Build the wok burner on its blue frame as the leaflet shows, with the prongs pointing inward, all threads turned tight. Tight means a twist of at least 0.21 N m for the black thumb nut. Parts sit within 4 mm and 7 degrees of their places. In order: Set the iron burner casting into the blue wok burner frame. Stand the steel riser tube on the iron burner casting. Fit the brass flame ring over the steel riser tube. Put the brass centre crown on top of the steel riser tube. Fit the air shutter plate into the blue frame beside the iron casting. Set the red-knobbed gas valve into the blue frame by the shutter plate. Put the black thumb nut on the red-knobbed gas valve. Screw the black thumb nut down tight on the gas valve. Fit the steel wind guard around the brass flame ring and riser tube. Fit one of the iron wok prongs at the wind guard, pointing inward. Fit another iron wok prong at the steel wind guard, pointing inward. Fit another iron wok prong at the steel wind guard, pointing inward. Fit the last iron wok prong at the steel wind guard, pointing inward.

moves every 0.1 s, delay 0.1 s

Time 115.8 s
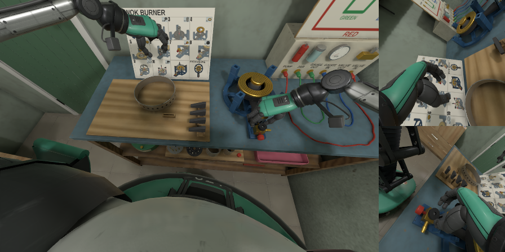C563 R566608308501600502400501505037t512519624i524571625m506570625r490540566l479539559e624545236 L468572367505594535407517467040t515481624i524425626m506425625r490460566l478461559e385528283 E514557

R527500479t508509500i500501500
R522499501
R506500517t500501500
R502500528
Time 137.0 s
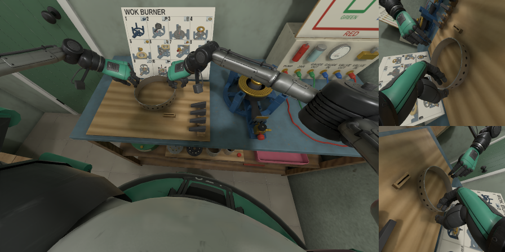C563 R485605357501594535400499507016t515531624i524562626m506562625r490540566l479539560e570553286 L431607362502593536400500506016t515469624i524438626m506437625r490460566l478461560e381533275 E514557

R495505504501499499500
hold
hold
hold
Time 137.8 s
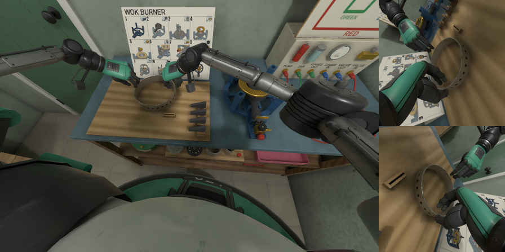C563 R481608360502593536400501505016t515531624i524562626m506562625r490540566l479539560e563553287 L431608362502593536400500506016t515469624i524438626m506437625r490460566l478461560e381533275 E514557

R500520500t500503500i500496500m500497500 L501520500t500497500i500504500m500503500
R499514500t500506500i500494500m500495500 L500513500t500494500i500506500m500505500
R500506499i500494500m500495500 L499506500i500507500m500505500
Rt500505500i500494500m500495500 Lt500495500i500507500m500505500
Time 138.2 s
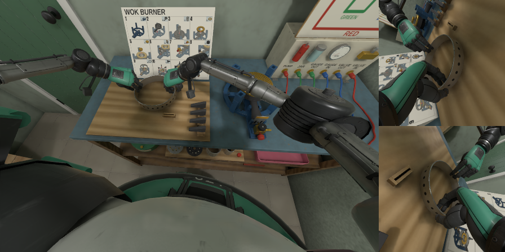C563 R481616360502593535400501505010t515534625i524559626m506559625r490540566l479539560e561557285 L431616361503593536400500507011t515466625i524441626m506440625r490460566l478461560e382535277 E514557

Rt500505500i500494500m500495500 Lt500495500i500507499m500505500
R500500500t500505500i500497500m500497500 Lt500495500i500501499m500505500
Rt500502500i499496499m500498499 Lt500498500i499503499m500501500
R501498500t502516493i497489495m499491495r500500498l500500498 L500498500t502484493i497512496m499508495r500500498l501500498
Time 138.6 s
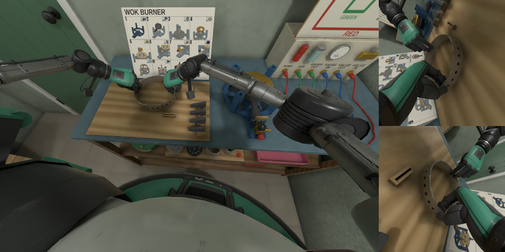C563 R481616360502593536400501505001t515539625i524555627m506555626r490540566l479539560e561557285 L431616362503593536400500507001t515461625i524445626m506445626r490460566l478461560e382535277 E514557

R505486500t504532483i495481491m498484490r500500497 L504485500t504468483i495520491m499516490r500500497
R511471500500501500500t506541473i494476487m498479486r500500497l501500497e517485503 L510471500t506459474i493526487m498521486r500500497l501500497
R522463498500502500500t506540474m497480488r500500497e529481502 L521463500500501500500i493524487r500500497
R533464495500502500500i493476488r500500497l501501497 L532464499499502500500m501519488r500500497l501499497
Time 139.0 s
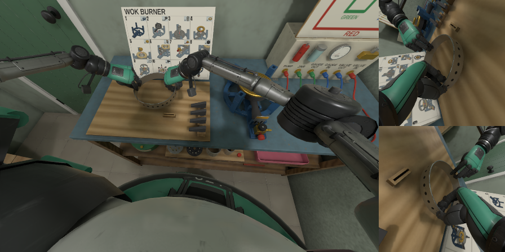C563 R483611360502593536400501505000t516542624i525553626m509553624r490540563l479539558e565555286 L433611362503593536400500507000t515459624i524447626m504446625r490460564l479461558e382534276 E514557

R542469495500502500500m497479488r500500497 L542469500499503500500t506461475r500500497e505494511
R546473496500503500500r500500497l500500498 L546472501500503500500r500500497l500500498
R547477496499503500500t507540475r500501497l500500498 L547476501500503500500r500500497l500500498
R548479495499503500500 L548479500500503500500
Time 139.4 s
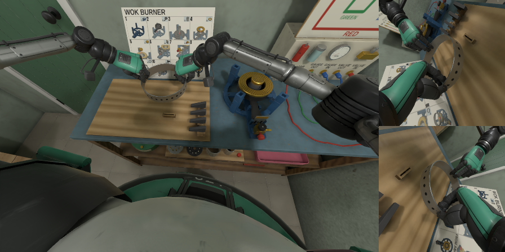C563 R495599359503593536400500508000t515542624i524553626m507553625r490540560l479540555e580549284 L446600362504593535400500510000t515458624i525447626m506446624r490460561l479460555e384531280 E514557

R549481494499503499500r500501498l500501498 L549481500500504500500r500499498l500499498
R549483495500504500500e534491482 L550483500
R550485495500503500500e532491480 L550485500500503500500
R550486495500503500500r499501499l500501499e530492479 L551486500501504500500r500499499l500499499
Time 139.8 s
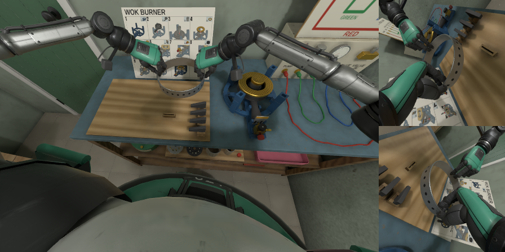C563 R515591356505593535401500512000t515541624i524553626m507553625r490541557l479540552e595547277 L465591362506593535401500515000t515458624i525447626m506446624r490460558l479460552e389531288 E514557

R550488494499503499500 L551487500501504500500e525493526
R550490494499504499500 L551489500500503500500e528494526
R550489495r500502499 L551488501500503499500i493524487r499499499e531493526
R550491495500503500500 L551490500500503499500
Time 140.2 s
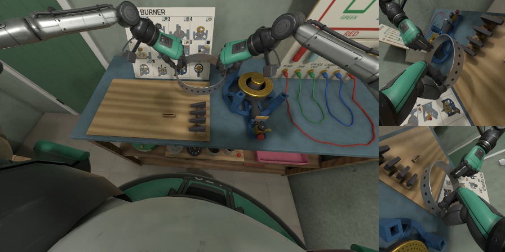C563 R538586354506593535402500518000t515541624i524553626m507553625r490542556l478541551e606544268 L489586362507593535402500520000t515458624i525447626m506446624r490459557l478459551e399528299 E514557

R550492494500503500500 L552491500500503500500
R550492494500504500500 L552492500501503500500
R551494495499504499500 L552493500501504500500e539496519
R551496495499503499500 L552494499501504500500e541496517
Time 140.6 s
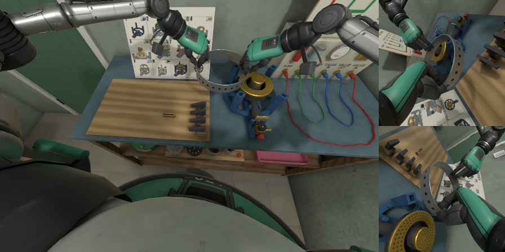C563 R556582353507593535402500521000t515541624i524552626m507553625r490543556l478541551e615543258 L507583363509594534403501523000t515458624i524447626m506446624r490458556l478459551e413527309 E514557

R550497495500503500500 L552496500500503500500e544497515
R550500494500503500500 L552499500500503499500e546500513
R550501494500504499500 L552501500500503499500
R548505495499503499500 L550505499501503500500
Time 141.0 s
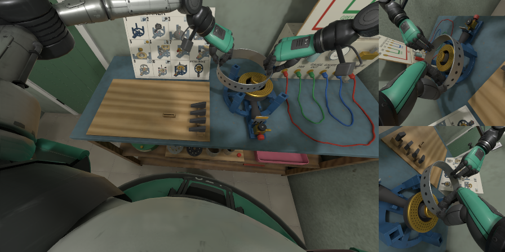C563 R579581350509593535404500526000t515541624i524552626m507553625r490543556l478541551e619542250 L531581363511594533404501529000t515458624i524447626m506446624r490458556l478459551e431526315 E514557

R539511495499503500500 L540511499501503500500
R527515497500502500500 L528515500
R513512498 L514511500
hold
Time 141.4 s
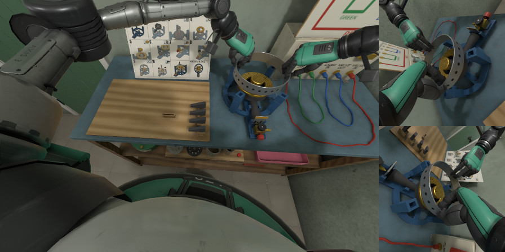C563 R594585349510594533405500530000t515541624i524552626m507553625r490543556l478541551e621542246 L547585363512594533405501532000t515458624i524447626m506446624r490458556l478459551e447530317 E514557

hold
hold
hold
R500499500
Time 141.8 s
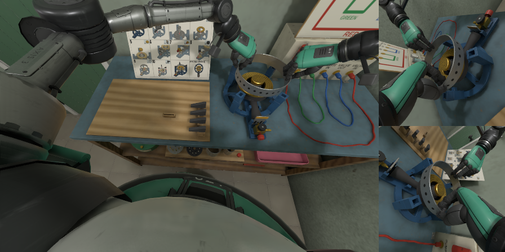C563 R596587349511593534405500530000t515541624i524552626m507553625r490543556l478541551e622543246 L549587363513593533405501532000t515458624i524447626m506446624r490458556l478459551e449531317 E514557

R500500500499500499500 L500501500499500500500
R499502501497500499500 L499504501498500499500
R498504501 L499506501497500499500
R499504500 L499505501m499518489r500499499
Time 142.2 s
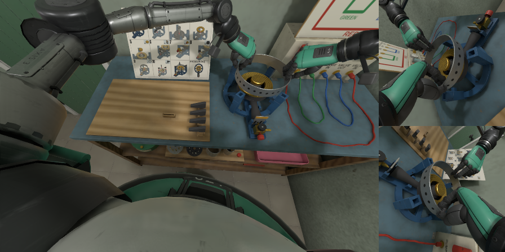C563 R596587349511594532405501530000t515541624i524552626m507553625r490543556l478541551e621543247 L549587363513594532405502533000t515458624i524447626m506446624r490458556l478459551e449532317 E514557

R500504499 L500504500
R500504499e501497500 L500504499
R500504499 L500503499
hold
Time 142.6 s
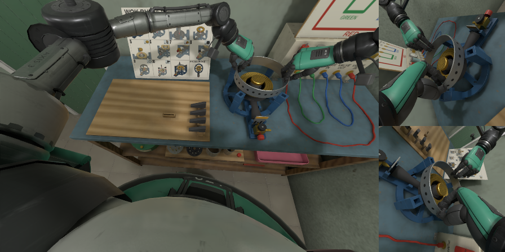C563 R596589349511594531405501530000t515541624i524552626m507553625r490543556l478541551e621543247 L549590363514594531406503533000t515458624i524447626m505446624r490457556l478459551e449533317 E514557

hold
hold
L500499499
hold
hold
R499499499 L500499499
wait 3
R499507500 L500507499
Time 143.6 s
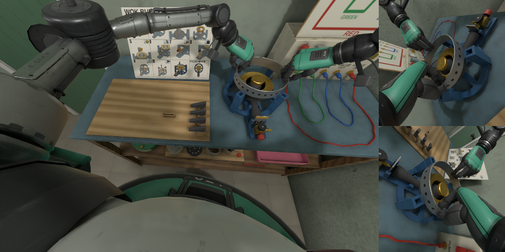C563 R596590349511594531405501530000t515541624i524552626m507553625r490543556l478541551e621542247 L549590363513594531405503533000t515458624i524447626m505446624r490457556l478459551e449533317 E514557

R499516500 L500516499e502505499
R499522499 L500522499e503508499
R500520500 L500520500e503509499
R500515499 L500515499e502508499
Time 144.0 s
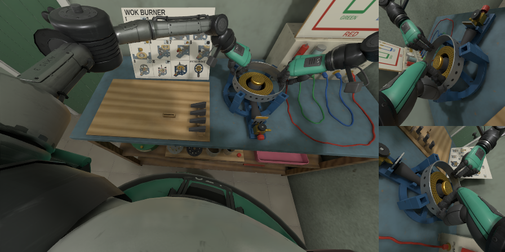C563 R596596349511594531405501530000t515541624i524552626m507553625r490543556l478541551e621544247 L549597363514594531405503533000t515459624i523447626m505446624r490457556l478459551e450535317 E514557

R500507500t505533483i495483492m498485492 L500508500t504469483i495519491m500514493e501503499
Rt502512496i499494498m499495498 Lt501489496i499507498m500505498
Rt499500500i498501500m500501500 L499500500t500501500i499500500m499500500
Rt498500499m501502500 L499499500t500501500i499499500m499499500
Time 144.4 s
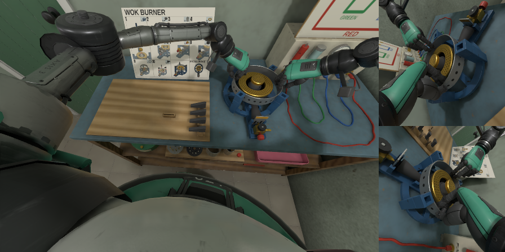C563 R596599349511594532405501530000t517539625i528552626m506552625r490543556l478541551e620546247 L549600363514594531405503532000t515459624i525447626m506446625r490457556l478459551e450538317 E514557

Rt499499499i498502499m501502499 Lt500501499i499498499m500498499
R500499500t499499499i499502499m500502499 Lt500501499i499498499m500498499
Rt500495500i500507500m500505500r500499501l500499501 Lt500504500i500494500m500495500r500501501l500501501
Rt500495500i500506500r500499502l501498503 Lt500505501i500494500r500501502l501502503
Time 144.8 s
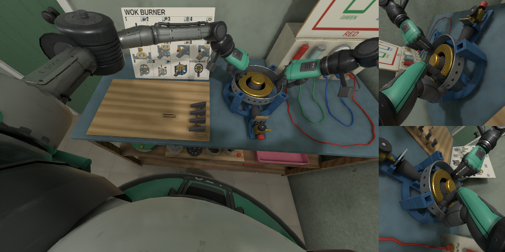C563 R596599349512594531405502530003t515538624i524555625m507556625r490543556l478541551e620546247 L549600363513594531405503532003t515462623i523445626m505444624r490457556l478459551e450538317 E514557

Rm499503501r500498506l501498505 Li500496500m501498501r500502506l501502505
R500493499i500501500r500499504 L499492498500501500500i500499500r500501504
R500480499r500497504 L497479495500503500500m501500500
R499467495501502501500t500496501i500503500m500504500r500498504l500500502 L492473489500507501500t500501500m500499500r500500502l500500502
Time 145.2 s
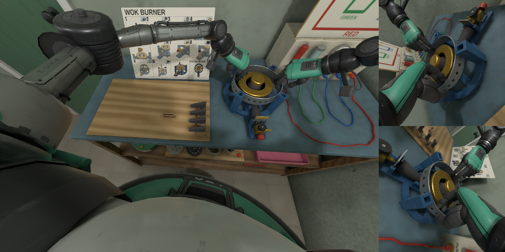C563 R596599349512594531405502530012t515533624i524561625m506560625r490541561l479539556e620545247 L549599363514594531406503533012t515466624i523439626m506440625r490459561l479461556e450537317 E514557

R498459488501505502500 L486478480500512502500i500499500
R496458482502508503500l500500502 L482487474500516502500m500499500r500500502l500500502
R496458479502509503500t500499500i500501500r500501501 L481492472501518502500r500500502
R496464480502509503500r500501501l501500502 L481496473501518503500r500500502l501500502e483497499
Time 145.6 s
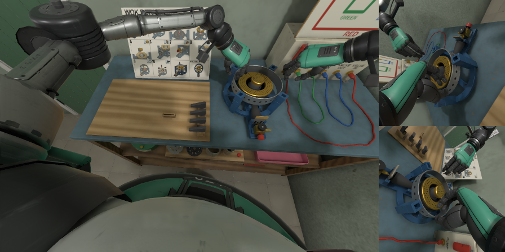C563 R595584345511594532407499536019t515530625i524564625m506564625r490539565l478539558e624541241 L544591356516594529411501546014t515467624i523439626m506439625r490459563l478461558e443534317 E514557

R497472483501507503500r500501501 L482499473500518503500r500500502e486497499
R498483489501504502500 L482501474499518503500
R499493495500502501500 L482502474499517502500
L482503474499517502500r500501501
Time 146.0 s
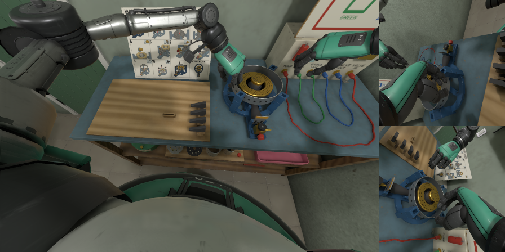C563 R594572338511594534411495545020t515530624i524564625m506564625r490540566l479539560e627536232 L536590344520595525428497569014t515467624i523438626m506439625r490459565l479461560e436533317 E514557

L482503474499518502500
L481504474499518502500e490501498
R500499500 L482505473499517502500e490500498
L482505474498517502500e492501498
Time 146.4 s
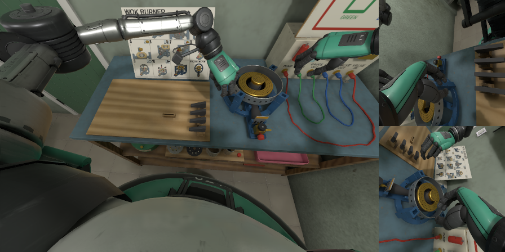C563 R594572337511594533411495546020t515530624i524564625m506564625r490540566l479539560e627536232 L529591333524595519447496585014t515467624i523438626m506439625r490460566l479461560e431535315 E514557

L483505474498517501500
L482506475498517501500
L482507475498517501500
L482508475497517501500
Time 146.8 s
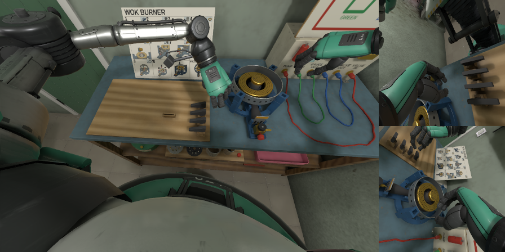C563 R594572337511594533411495546020t515530624i524564625m506564625r490540566l479539560e627536232 L522594322526596511469497595014t515467624i523438626m506439625r490460566l479461560e427536314 E514557

L483508475497518500500
L483510475497518500500e495503498
L483511476497517500500
L485513478498515500500
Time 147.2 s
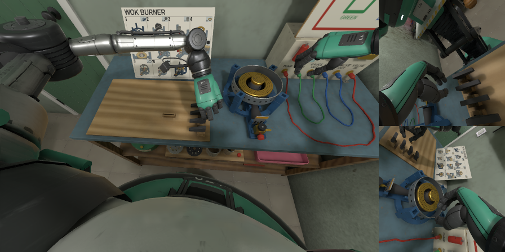C563 R594572337511594533411495546020t515530624i524564625m506564625r490540566l479539560e627536232 L516597312528596502490500600014t515467624i523438626m506439625r490460566l479461560e425538313 E514557

L488515482498512499500
L492512489498508499500
L496506495
hold
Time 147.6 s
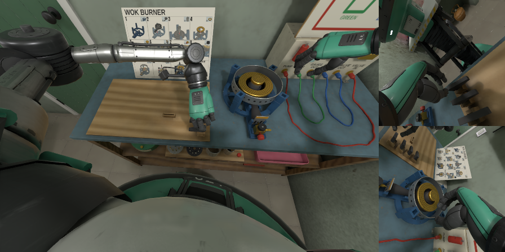C563 R594572338511594533411495546020t515530624i524564625m506564625r490540566l479539560e627536232 L511602305529596495508503600014t515467624i523438626m506439625r490460566l479461560e423541312 E514557

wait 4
L500499501
hold
hold
hold
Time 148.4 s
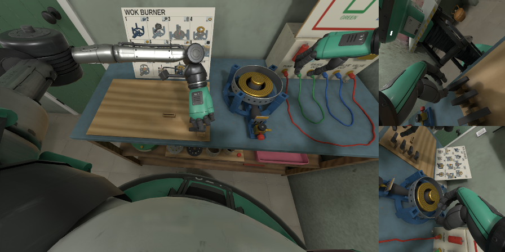C563 R594572338511594533411495546020t515530624i524564625m506564625r490540566l479539560e627536232 L510602305529596494508504600014t515467624i523438626m506439625r490460566l479461560e423541312 E514557

L500507499
L499516499500500501500
L499523499
L499524500t500497500i500504500m500503500e504507500
L500518500t500495500i500506500m500505500
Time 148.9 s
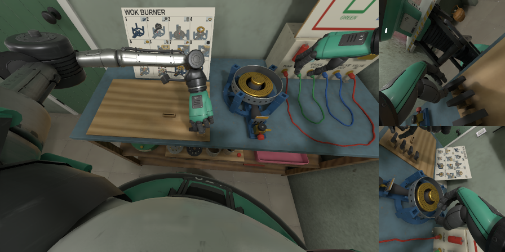C563 R594572338511594533411495546020t515530624i524564625m506564625r490540566l479539560e627536232 L510608305528596494508504600014t515467624i523438626m506439625r490460566l479461560e424544312 E514557

L500508500i500506500m500505500
L500502500t501497499i500503499m500501499
Lt502490497i499505498m500503498r500499498l500500498
Lt502483494i498507497m500506497r500500497l500500497
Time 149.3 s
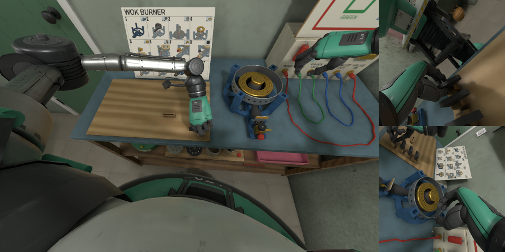C563 R594572337511594533411495546020t515530624i524564625m506564625r490540566l479539560e627536232 L510612305528596494508504600009t514466625i524442626m506442626r490460566l479461560e425545312 E514557

Lt502483494i498508497m500507497r500500497l501500497
L500497500t502482494i498509497m499508497r500500497l501499497
L500482500t503483494r500500497
L501466501500499500500r500500497l500500498
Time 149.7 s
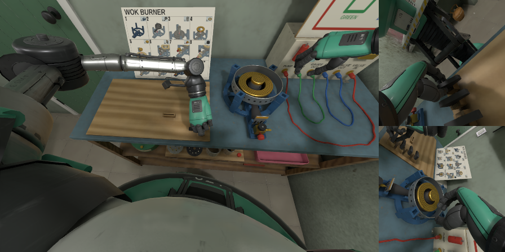C563 R594572337511594533411495546020t515530624i524564625m506564625r490540566l479539560e627536232 L510612305528596494508504600007t514464624i523442626m506442625r490460563l479461556e425545312 E514557

L504458506500494501500i499510496m500508496r500500497l500500498
L508459512499488502500e498482502
L511467516498484503500t502483494r500499497l500499498e501484503
L512475518498482503500e502488502
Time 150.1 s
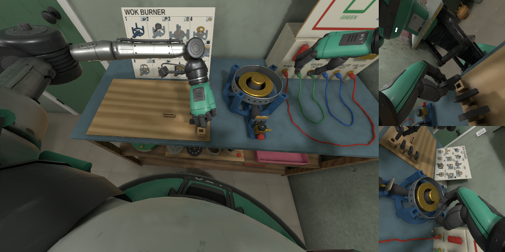C563 R594572337511594533411495546020t515530624i524564625m506564625r490540566l479539560e627536232 L512598307527596496500504600007t515464624i524442626m506442625r490460559l479460553e424539313 E514557

L512483518498482503500e503493502
L512484519499482503500r499499499l500499499
L511488518499482502500
L511489519499481502500
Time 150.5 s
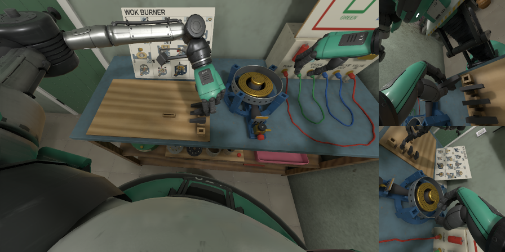C563 R594572338511594533411495546020t515530624i524564625m506564625r490540566l479539560e627536232 L516590314524597499478506597007t515464624i524443626m507442625r490459557l479459552e425535313 E514557

L511490519500481502500r500498499
L512491518500482502500
L512491518500482501500e502492501
L511492518500482501500e502492501
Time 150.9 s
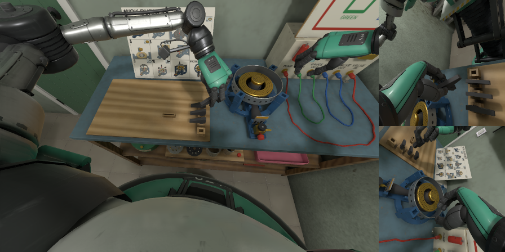C563 R594572337511594533411495546020t515530624i524564625m506564625r490540566l479539560e627536232 L520586322520598504453506588007t515464624i524443626m507442625r490457556l478458551e425533314 E514557

L511492518500481501500e502492501
L511494517500482501500e502494501
L511494518500482501500e503493501
L512494519501482500500e503493501
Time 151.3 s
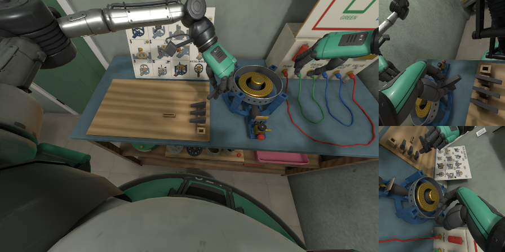C563 R594572337511594533411495546020t515530624i524564625m506564625r490540566l479539560e627536232 L525583330516598508430506571007t515464624i524443626m507442625r490457556l478458551e426530314 E514557

L512495518501481500500
L511495518501481500500
L511495518501481500500
L511495518501482500500
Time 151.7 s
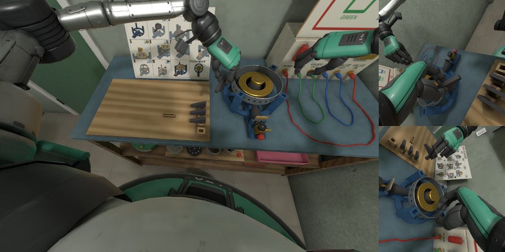C563 R594572337511594533411495546020t515530624i524564625m506564625r490540566l479539560e627536232 L530581338512598512414505550007t515464624i524443626m507442625r490457556l478458551e428528315 E514557

L512496518502482500500
L512496518502482499500e507488501
L512496518502482499500e509486501
L511496518502482499500e510486501
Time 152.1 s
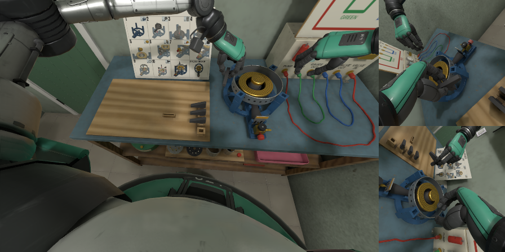C563 R594572337511594533411495546020t515530624i524564625m506564625r490540566l479539560e627536232 L535580346509598516404504527007t515464624i524443626m507442625r490457556l478458551e431524315 E514557

L511496519502481499500e512486501
L511497518502481498500e511485500
L512497518503482498500
L512498518503482498500
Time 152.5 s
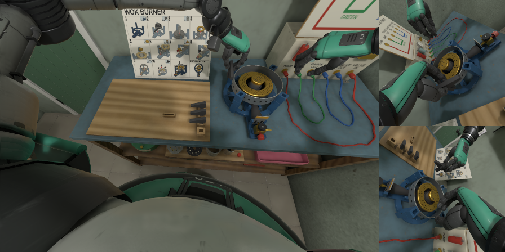C563 R594572337511594533411495546020t515530624i524564625m506564625r490540566l479539560e627536232 L539579354505598520400505501007t515464624i524443626m507442625r490457556l478458551e435518316 E514557

L512498518503482498500
L511499518503481498500
L511499518503481498500
L511499518503482498500e523489498
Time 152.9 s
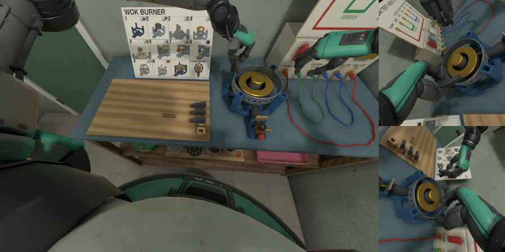C563 R594571337511594533411495546020t515530624i524564625m506564625r490540566l479539560e627536232 L544579361502597525403508476007t515464624i524443626m507442625r490457556l478458551e443513316 E514557

L512500518503482497500
L512500518503482497500
L512502518504482497500e523507500
L511504517504482497500e520514501
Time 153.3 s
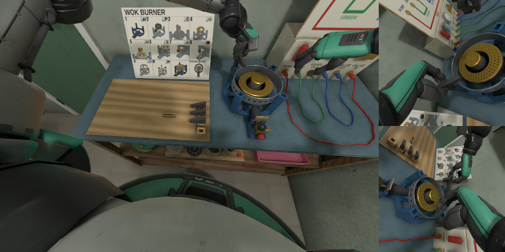C563 R594572338511594533411495546020t515530624i524564625m506564625r490540566l479539560e627536232 L548579369498596528413512453007t515464624i524443626m507442625r490457556l478458551e452511315 E514557

L510506515504484497500t503482494
L507507512503488497500
L504504507502493498500
hold
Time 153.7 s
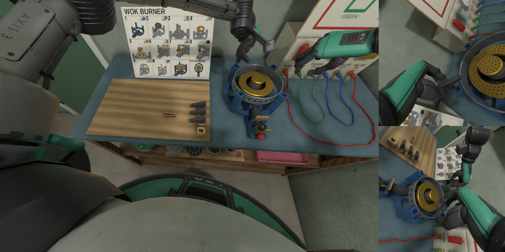C563 R594571337511594533411495546020t515530624i524564625m506564625r490540566l479539560e627536232 L552581375495595532424517437007t515464624i524443626m507442625r490457556l478458551e460516315 E514557

hold
hold
hold
L499500499499501501500
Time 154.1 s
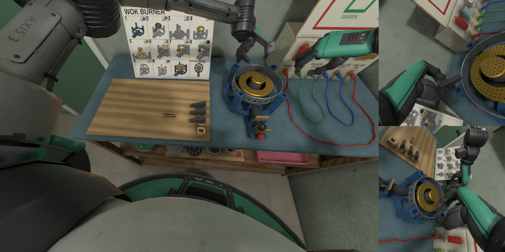C563 R594571337511594533411495546020t515530624i524564625m506564625r490540566l479539560e627536232 L553582376495594532427519434007t515464624i524443626m507442625r490457556l478458551e461516315 E514557

L499502498497501501500
L499505498
L499508498
L499507499
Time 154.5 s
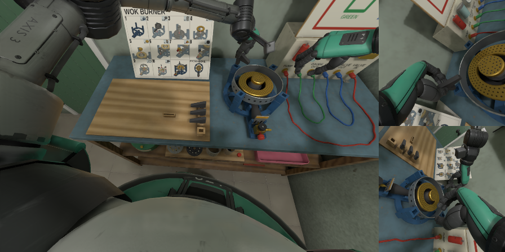C563 R594571337511594533411495546020t515530624i524564625m506564625r490540566l479539560e627536232 L552584376494595530427516434007t515464624i524443626m507442625r490457556l478458551e460517315 E514557

L500505499
L499502499
L498501498
L498500499499500501500
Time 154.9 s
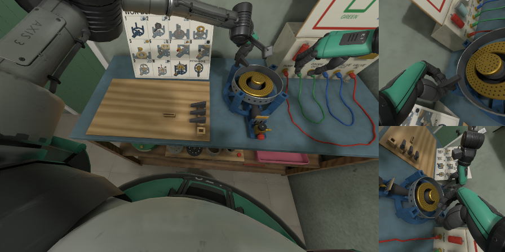C563 R594571337511594533411495546020t515530624i524564625m506564625r490540566l479539560e627536232 L552586375494595530427516434007t515464624i524443626m507442625r490457556l478458551e460518315 E514557

L501501500498500502500
hold
L501500500499500501500
hold
